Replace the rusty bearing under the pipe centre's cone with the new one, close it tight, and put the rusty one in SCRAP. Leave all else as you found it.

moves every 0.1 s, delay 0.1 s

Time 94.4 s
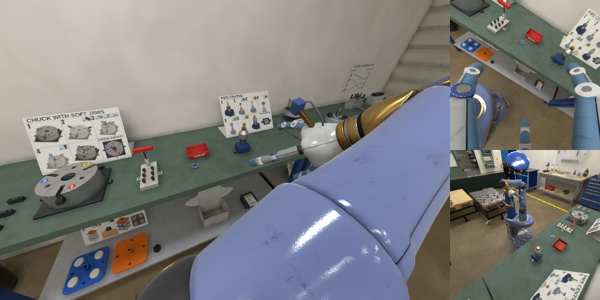C535 R535558326455568558585513551142t500418647i571541647m429541647e495541251 E458535

hold
R500498500
R500492500e500492500
R500485500e500484500
R500478500e500479500
R500473500e501478501
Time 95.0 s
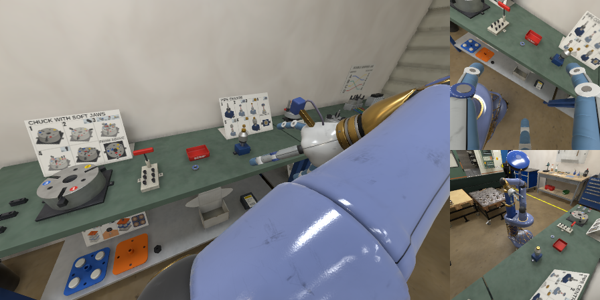C535 R535558325455568558585513551142t500418647i571541647m429541647e495541251 E458535

R500473500e501478501
R500477501e501478500
R500480500e500479500
R500481500e500479500
R500479500e500479500
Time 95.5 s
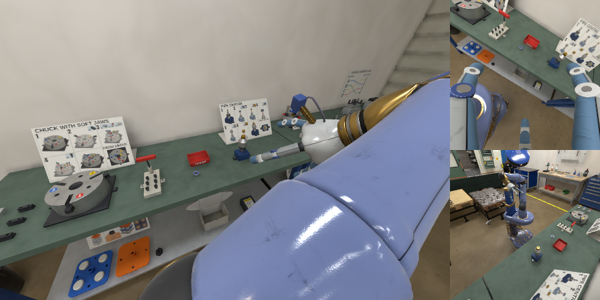C535 R535557326455568558585513551142t500418647i571541647m429541647e495540251 E458535

R500479500e500479500
R500479500e500479500
R500480500e500479500
R500485500e499480499
R500492500e499487499
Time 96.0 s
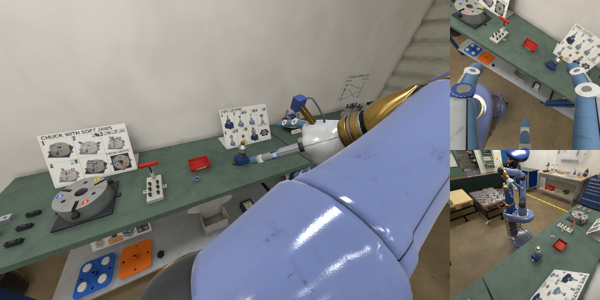C535 R535558326455568558585513551142t500418647i571541647m429541647e495541251 E458535

hold
hold
hold
B502496495
B507488483
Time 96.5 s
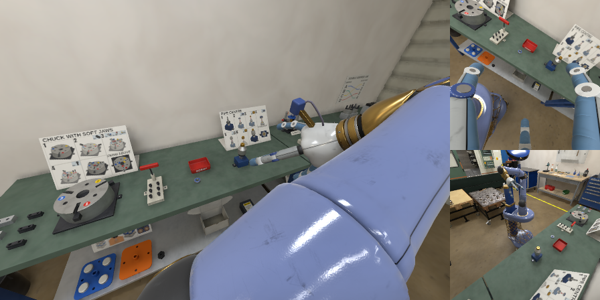C535 R535558326455568558585512551142t500418647i571541647m429541647e495541251 E458535

B512476468
B517466454
B521457441
B523451433
B525446428
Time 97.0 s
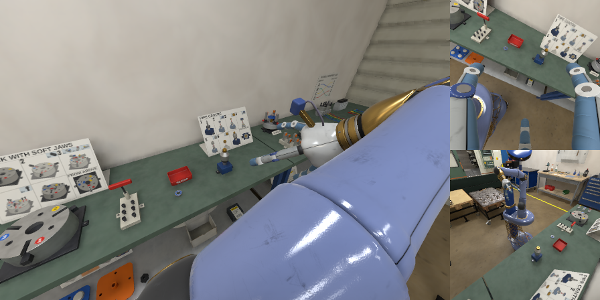C535 R535558326455568558585512551142t500418647i571541647m429541647e495541251 E458535

B525446428
B525448430
B522453437
B519461447
B515471460
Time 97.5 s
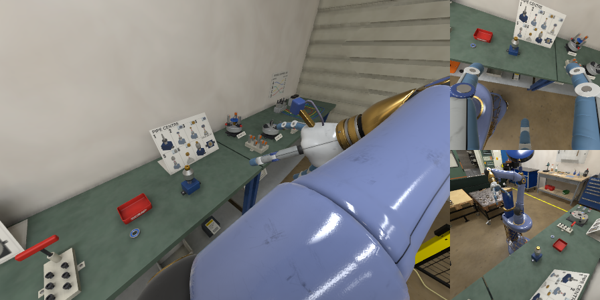C535 R535558325455568558585513551142t500418647i571541647m429541647e495541250 E457535

B510482476
hold
hold
hold
hold
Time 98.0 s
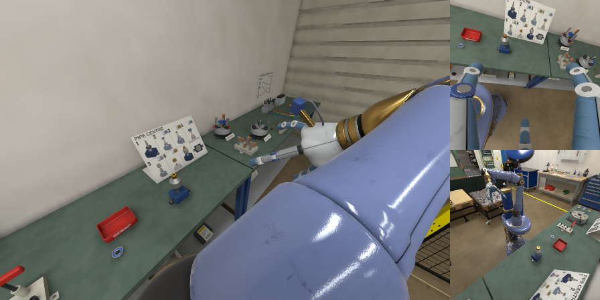C535 R535558325455568558585513551142t500418647i571541647m429541647e495541251 E458535

hold
hold
E504501
E524508
E555518
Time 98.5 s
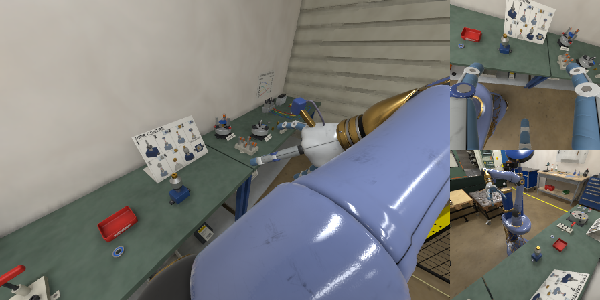C536 R537558325457568559586513549142t500418647i571541647m429541647e496540251 E459535

E589529
E610536
E613537
E596531
E563520
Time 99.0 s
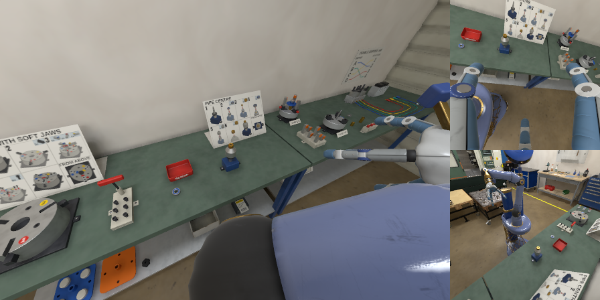C545 R580554295491568573599513500142t500418647i571541647m429541647e508537251 E488545

hold
hold
hold
hold
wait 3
R501502503499499500500
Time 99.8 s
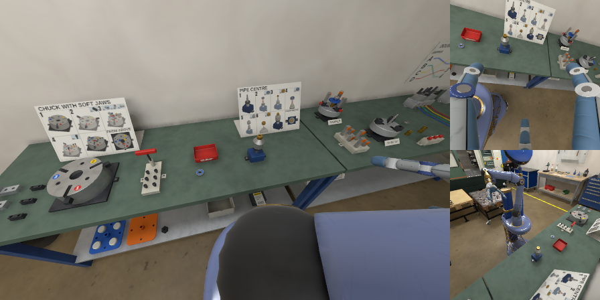C547 R587554286500568573599513489142t500418647i571541647m429541647e511536251 E495547

R503507509495497502500
R507514518489494503500
R510521529483491504500
R510528538478488504500
R509535547474484503500
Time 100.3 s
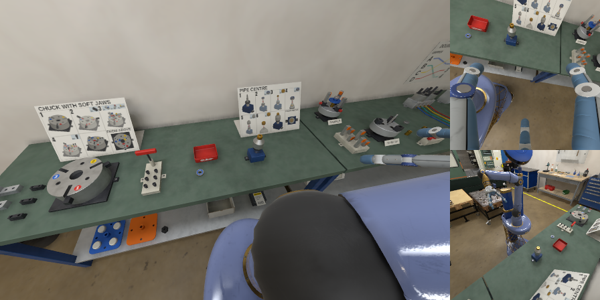C547 R590563297486583554599517499142t500418647i571541647m429541647e521533254 E495547

R507539554472480501500
R502542561471476498500
R496543567474474494500
R488543573478471492500
R480542578482469490500e542511545
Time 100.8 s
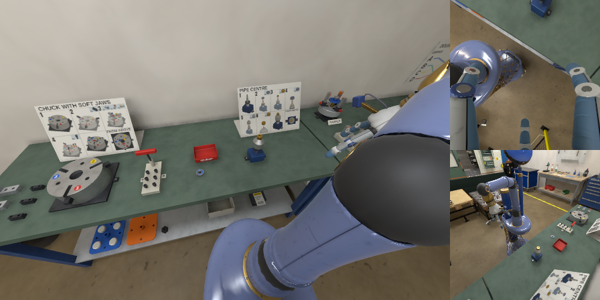C547 R590586329480598499592519534142t500418647i571541647m429541647e545533272 E495547

R470539579489468489500e538515545
R460534578496469491500e531519544
R450529575501471493500e524521545
R446524569506474495500e517522541
R444518560509478498500e512522536
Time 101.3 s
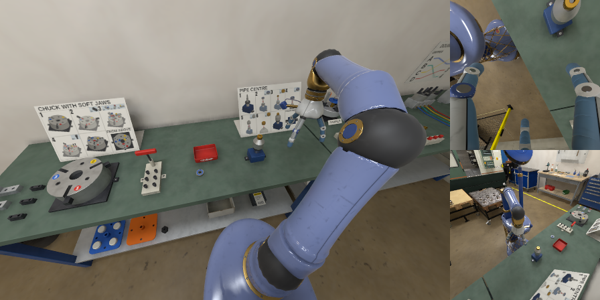C547 R569603368501599484564511576142t500418647i571541647m429541647e561544296 E495547

R448512549510482500500e509521530
R454507539510486502500e506517525
R462504530508490503500e504514519
R473502520506493503500e503510513
R485501510504497502500e502505506
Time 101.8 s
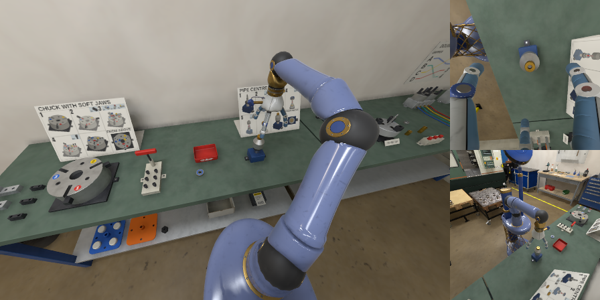C547 R547608388501600498544501590142t500418647i571541647m429541647e564553310 E495547

R494500503502499501500
hold
R501500500
hold
hold
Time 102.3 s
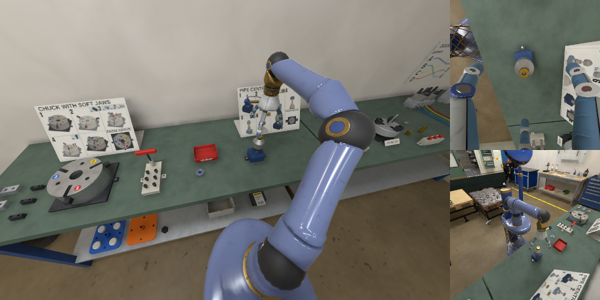C547 R545608389500600500543500590142t500418647i571541647m429541647e564553310 E495547

hold
R501499500
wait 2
R500501500
R499508500t500506500i495497500m505497500
R498516499t500512500i490494500m510494500
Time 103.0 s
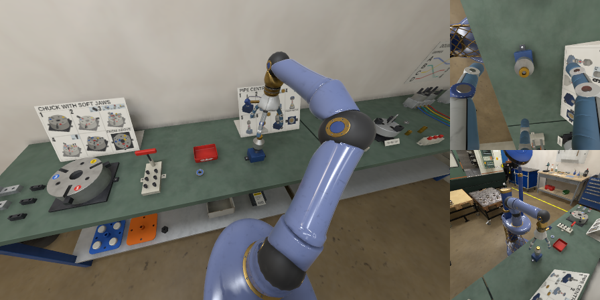C547 R545609389500600500543500590142t500419647i570540647m430540647e565553310 E495547

R496525499t500511500i490494500m510494500
R496529498t500509500i491495500m509495500
R497528499t500506500i491495500m509495500
R499523499t500505500i491495500m509495500e507505501
R500518500t500505500i491495500m509495500
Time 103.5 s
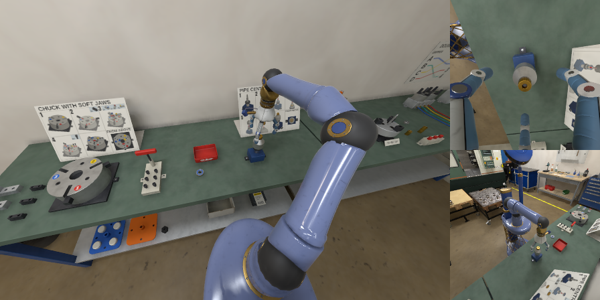C547 R544623388500600500543500590111t500434647i554531647m446531647e567555310 E495547

R500514500t500507500i491495500m509495500
R499508500t500508500i491495500m509495500
R500502500t500508500i490494500m510494500
Rt500508500i490494500m510494500
Rt500508500i490494500m510494500
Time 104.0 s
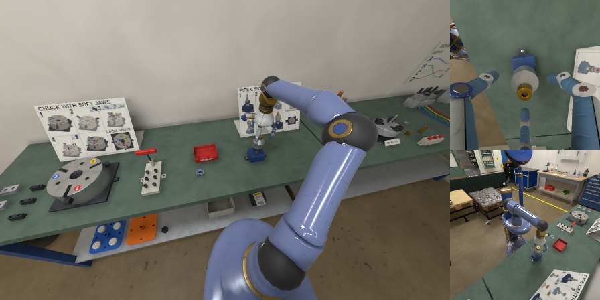C547 R544626388500600500543500590083t500446647i541523647m459523647e568556311 E495547

Rt500508500i490494500m510494500
Rt500508500i489494500m511494500
Rt500511500i495497500m505497500
Rt500512500i495497500m505497500
Rt500513500
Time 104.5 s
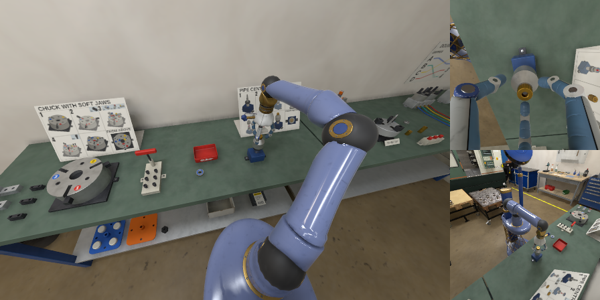C547 R544626388500600500543500590055t500460647i529517647m471517647e568556311 E495547

Rt500506498i490494497m510494497
Rt500502500i497499500m503499500
Rt500505500i495497500m504497500
Rt500504501i497499501m503499501
Rt500505500i496497500m504498500
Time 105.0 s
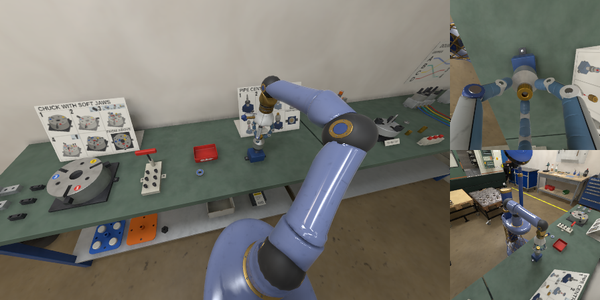C547 R544626388500600500543500590038t500470647i522513647m477513647e568556311 E495547

Rt500506500i496497500m505497500
Rt500506500i496497500m504497500
Rt500505500i496498500m504497500
Rt500506500i495498500m505497500
Rt500506500i498499500m501500500
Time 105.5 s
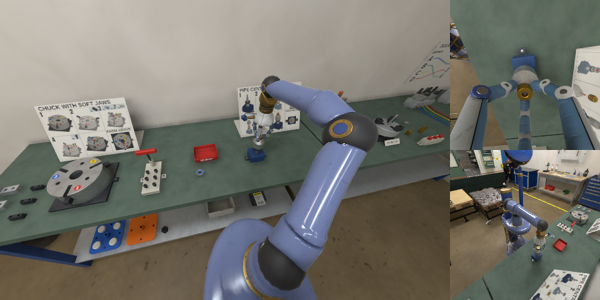C547 R544626388500600500543500590024t500479647i517510647m483510647e568556311 E495547

Rt500506500i500500499
Rt500503498i494497497m506497497
Rt500510495i484491492m516491492
Rt500516491i476486486m524486485
Rt500519490i475486484m526485483
R500500500500499500500m525486484
R499500500500495500500
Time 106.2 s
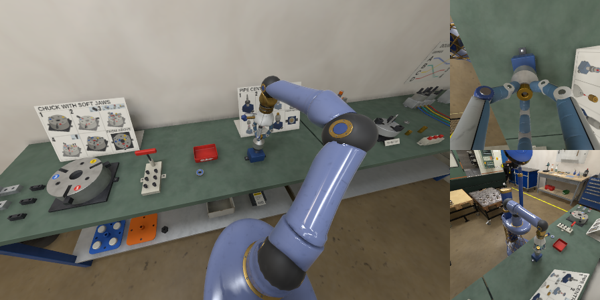C547 R544626388500600500543500590020t500482646i516509646m484509646e568556311 E495547

R499499500500491500500
R499499500500489500500
R499500500500488500500
R498500500500489500500i477486485m527489484
R499499500500490500500
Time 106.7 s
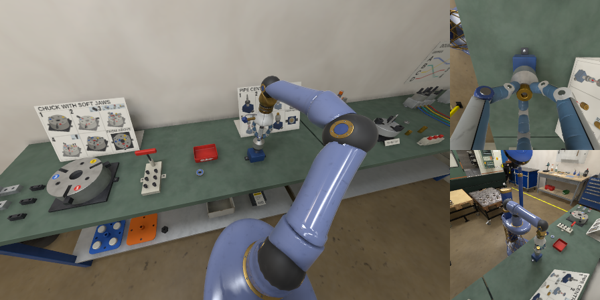C547 R543626388500600500524500597020t500482646i513510646m481506647e569556311 E495547

R499499500500490500500i480484486m529491484
R499500500500490500500
R500500500500491500500m530493484
R500499499500491500500i482482487m531494484
R500499499500491500500i483481487e505503501
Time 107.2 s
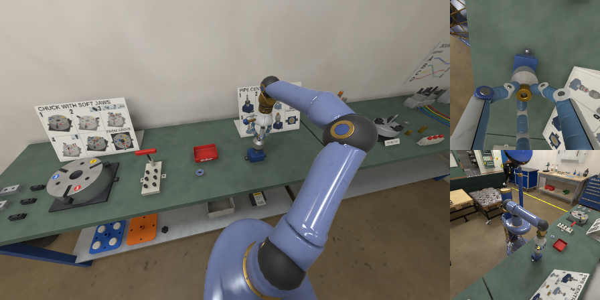C547 R543626388500600500509500600020t500482646i511512646m480505647e569557311 E495547

R500500500500491500500m532496483
R500500500500491500500t499518491i484479486m533496483
R499500500500492500500
R499500500500492501500t499518491i484477486m533497483
R500500500500492501500
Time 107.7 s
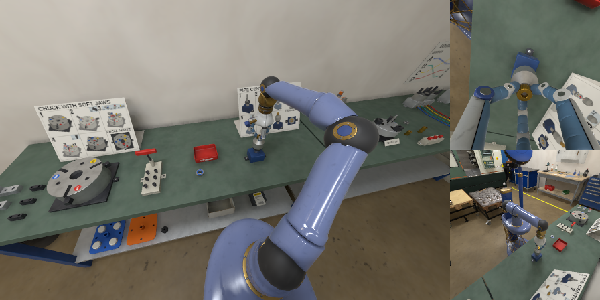C547 R543627388500600500495500600020t500482646i511512646m481505647e571558312 E495547

R500500500500492500500t499518490i485476485m533499483
R499500500500492500500
R499500500500491500500t499518491i485474485m533500483
R500500500500490500500
R500500500500488500500t499518491i485473485
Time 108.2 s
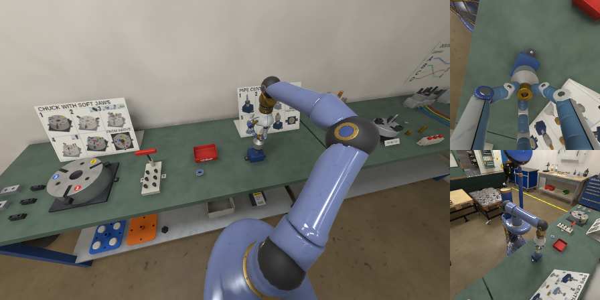C547 R544627388500600500480500598020t500482646i512512646m483507647e572559312 E495547

R500500500500486500500t499518491i485474484
R499500500500482500500t499518490m529495483e505506503
R499500499499477500500t499519490i478482484m521489486
R499500499500470499500t499519490i474489484m508482492
R498499499500464499500t499518491i473491485m503480495
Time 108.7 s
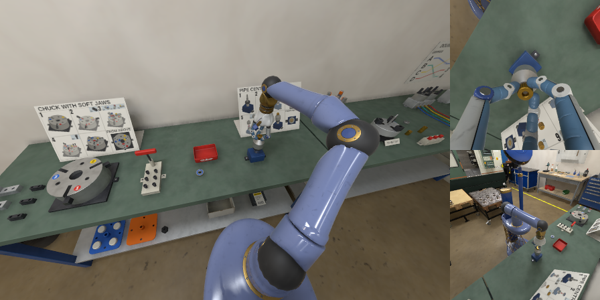C547 R544626388500600500446500584021t500482646i519501646m500518642e574561312 E495547

R499500499500458500500t499519490i473491484m503478494e509511504
R499500499499454500500m504477493
R500500499500452500500i475490485m506477492e510513505
R501500500500451499500i476490485m507475491
R502500500500451499500
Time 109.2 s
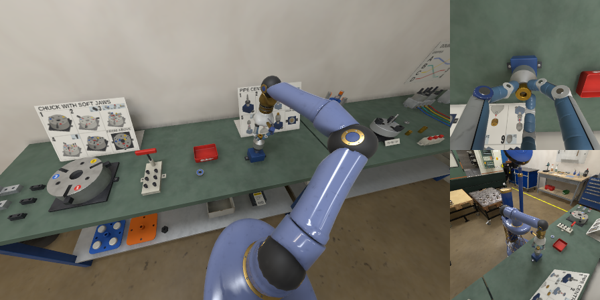C547 R543626388500600500401500516019t500480646i516504646m494515644e579567315 E495547

R501501501500451499500i477491485m507474490e508514506
R501501501499451500500i476492486m506473490
R501501501499451500500
R501501502500450499500i477492486m506472490e505512505
R501501502500451499500t501522489i477492487m506471490
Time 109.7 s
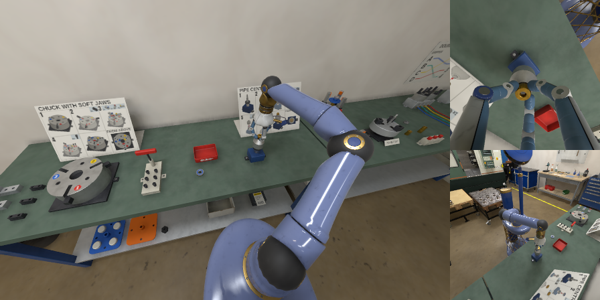C547 R544626388500600500433500425019t500480647i515505646m492514645e583573317 E495547

R500501503500451500500
R499501503500450500500i478493487m508471488e504513506
R499501503500450499500
R498501503500454499500
R497501503500471500500e501508504
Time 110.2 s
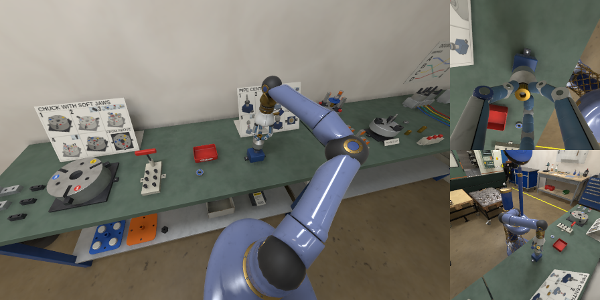C547 R544626388500600500513499401018t500480647i512507646m490513645e584579319 E495547

hold
R496501502501498500500t501522488i482490488
hold
hold
Rt501517492i486493492m510479491
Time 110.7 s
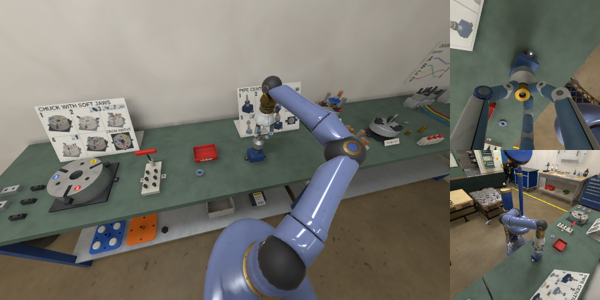C547 R544626388500600500517500401018t500480647i512507646m489513645e585580320 E495547

Rt500506498i495498498m504494498
Rt500499500i500501500m499500500
Ri501501500m498500500
Rt500498500m497499500
Rt500497500i499500499m497499500
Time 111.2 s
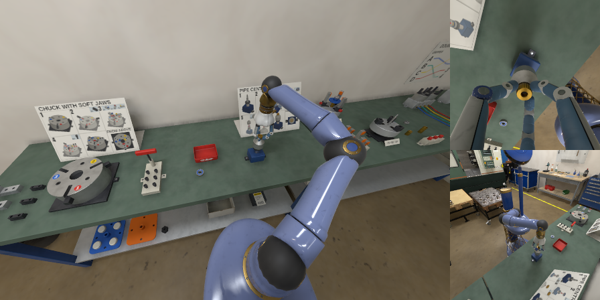C547 R544626388500600500517500402024t500478647i517510647m488516645e585580320 E495547

Rt500495500i502502499m494500501
Rt500498500i505503499m492500501
Ri505503499m493498501
hold
R500500500500504500500i502500500m498498500
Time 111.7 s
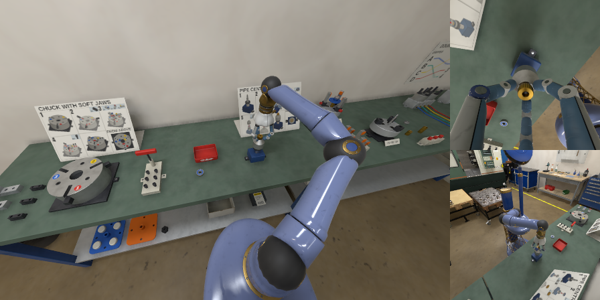C547 R544626388500600500517500401034t500475647i522513646m480514646e585580320 E495547

R500500500500523500500i500500501
R500500500500544500500e497491496
R501499500500554500500
R500499500500557501500e496489495
R500499499500557501500
